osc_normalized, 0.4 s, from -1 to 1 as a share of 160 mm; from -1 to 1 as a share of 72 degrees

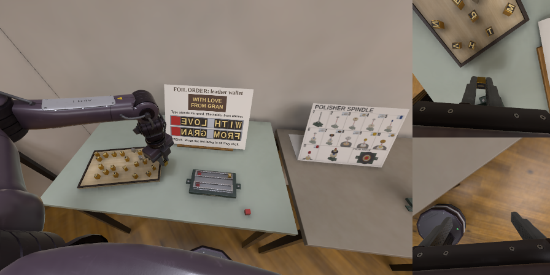R 223 -640 86, 0 0 -100, -39 -92 0, 110. L 442 262 101, 0 1 -100, 92 -38 -1, 16. Base. Head 11 49. Camera 131 15 655, 64 13 -75, 20 -98 0

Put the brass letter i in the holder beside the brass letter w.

[0.000, -0.002, -0.002, 0.000, 0.000, 0.000, -1.00, 0.026, -0.723, 0.005, -0.002, -0.008, 0.168, 1.00, 0.000, 0.000, 0.000, 0.000, 0.000]
